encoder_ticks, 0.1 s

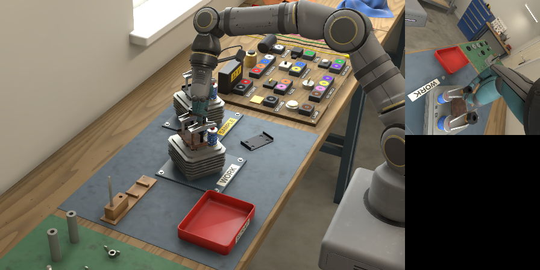R joints 30 43 35 67 13 83 -103, 521 25 156, 0 0 -100, -17 98 0, 8, tips 13 25 104, 13 54 106, 6 38 53. Torso joints 498. Base. Camera 9 1082 887, 36 -75 -55, -90 -44 2
2386,2540,2448,2816,2194,2990,872,8,13,25,104,13,54,106,6,38,53,498,0,0,2048

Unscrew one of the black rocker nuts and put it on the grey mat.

2455,2367,2427,3066,2322,2705,1080,12,13,21,104,13,57,106,5,37,53,498,0,0,2048
